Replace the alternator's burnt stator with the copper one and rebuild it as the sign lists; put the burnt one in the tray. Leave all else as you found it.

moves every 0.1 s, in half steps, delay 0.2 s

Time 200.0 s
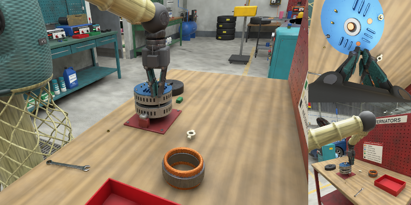C525 R495568420500600501600500491009e407464352

R509500506500396500500e504520496
R509500508500396500500e506520497
R507500510501396499500e506520497
R506500511501396499500e504514499
R504500510500406500500e504514499
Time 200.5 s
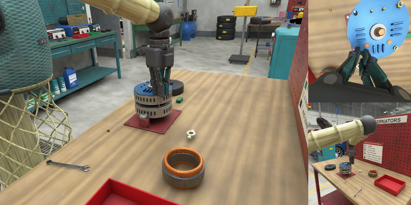C525 R498568421500600500564500576009e409470352

R502500507500442500500
R500500503501486499510
R497500497501538499508
R496500493500578500500e494488500
R496500493500598500500e494488500
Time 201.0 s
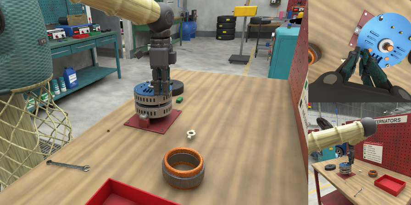C525 R498568422500600501530499595015e410472351

R494500494500604500500e494486500
R491500494500604500500e493480502
R489500497500604500500e494480503
R489500500500604500500e494482503
R490500502500602500500e497480506
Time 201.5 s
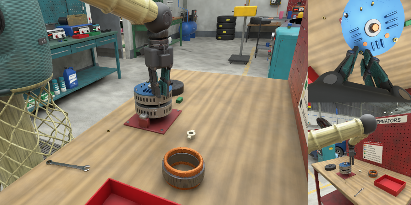C525 R497568420500600501594499534017e408468352

R492500503500600500500e499480507
R490500504500600500500e499478510
R492500506500594500500e500478511
R494500506500560500500e502486507
R499500501500514500489e501498501
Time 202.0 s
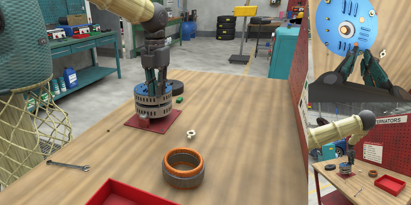C525 R494568421501600500583500444017e407462353

R503500497499460501500
R507498496499420501500e500520492
R508498497500404500500e500526489
R510498498500400500500e501524490
R510498501500398500500e503518494
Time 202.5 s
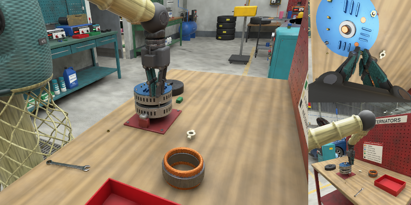C525 R495568420500600500593500463009e407462353

R510498504500398500500e503518494
R510498504501398499500e504518496
R509498506501396499500e504518496
R509498508500396500500e506520497
R507498510500398500500e506516500
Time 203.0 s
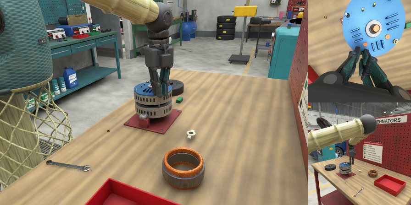C525 R498568421500600501578500563009e409469352

R504498510501406499500e504514499
R502498507501440499500
hold
hold
R499498501500500500500
